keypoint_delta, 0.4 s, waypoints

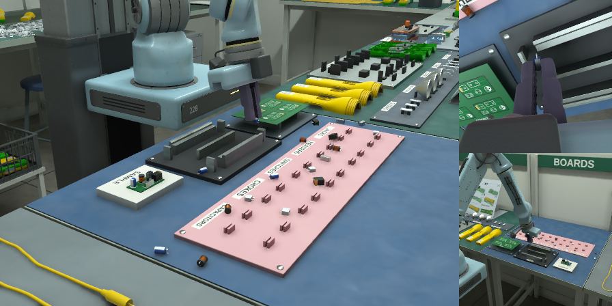R 43 260 814, 17 97 -15, -67 0 -74, 6. Base. Camera 319, 0 38 92, 100 0 0

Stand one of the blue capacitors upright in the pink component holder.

R557496482472506501470506523
